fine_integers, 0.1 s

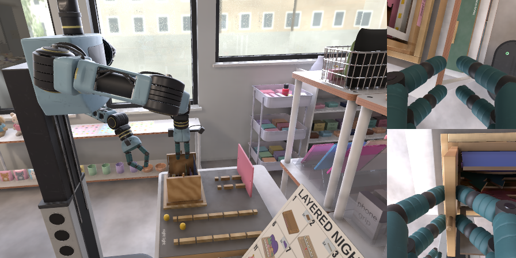R 385 9 135, -1 7 -100, -1 -100 -7, 3, tips 19 -10 129, 19 9 130, -19 10 130, -19 -10 130. L 215 36 82, 43 -40 -81, -90 -22 -37, 9, tips 19 13 131, 19 -13 131, -19 -13 131, -19 13 131. Base. Camera 352 -891 637, 8 92 -39, 99 -10 -2
38463,881,13515,-30732,75,128,312,1863,-983,12941,1857,948,13000,-1857,956,13046,-1857,-969,13021,21540,3567,8173,22360,-19461,9684,930,1857,1253,13133,1857,-1297,13067,-1857,-1276,13146,-1857,1277,13067,0,0,0

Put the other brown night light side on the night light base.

38502,878,13490,-30730,75,111,0,1863,217,12440,1857,-1052,12000,-1857,-1145,11946,-1857,1131,11921,21552,3562,8166,22361,-19465,9669,905,1857,1251,13136,1857,-1218,13060,-1857,-1275,13150,-1857,1277,13062,-1,-2,0
